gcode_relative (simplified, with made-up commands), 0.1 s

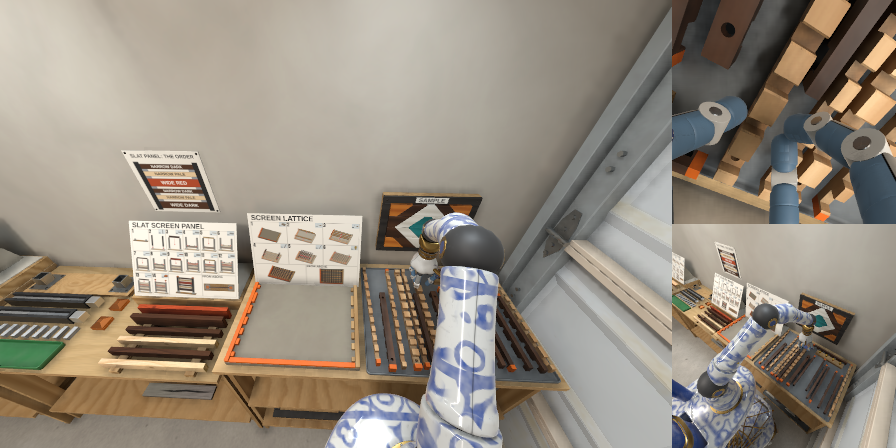R 590 -135 61, 0 -1 -100, 0 100 -1, 19, tips 0 -35 146, 8 4 147, -7 4 147. Base. Camera 27 154 748, 80 3 -60, 4 -100 0

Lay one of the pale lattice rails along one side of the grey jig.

G91 G1 X-0.5 Y1.2 Z-4.3 A0.0 B0.0 C0.0 S18.3
